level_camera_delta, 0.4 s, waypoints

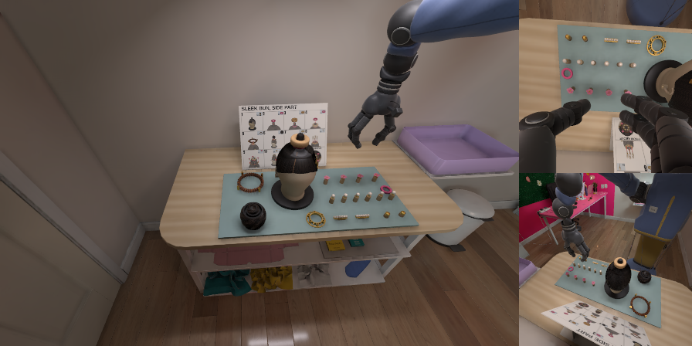R 386 403 633, -1 100 0, -100 -1 -7, 48, tips 0 -36 176, 15 34 178, -15 35 178. Base. Camera 657, 0 66 75, 100 0 0

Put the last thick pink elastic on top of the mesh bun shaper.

R611602500500500500499t500500500i500500500m500499500 B500500500
